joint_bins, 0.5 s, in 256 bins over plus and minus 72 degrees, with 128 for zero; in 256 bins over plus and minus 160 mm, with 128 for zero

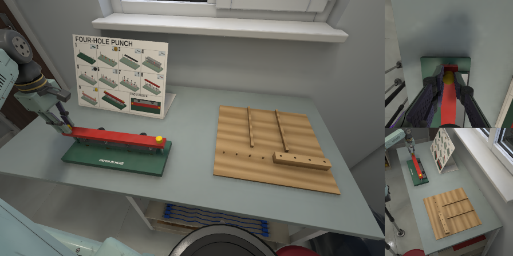R joints -112 103 82 74 79 101 109, 392 573 112, 0 0 -100, 96 29 0, 18. Torso joints 555. Base. Camera 227 34 504, 62 30 -73, 43 -90 0

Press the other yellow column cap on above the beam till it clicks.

128 129 127 127 128 129 129 61 128 128 128 128
